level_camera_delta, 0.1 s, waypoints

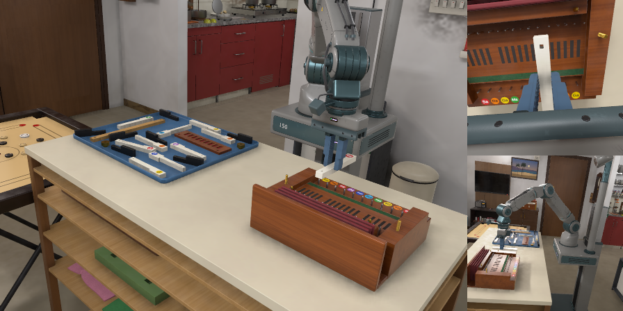R 241 392 896, 0 100 -1, -73 0 68, 16. Base. Camera 551, 2 39 92, 100 -4 0

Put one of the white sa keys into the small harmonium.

R540500453500499500484 B500500500
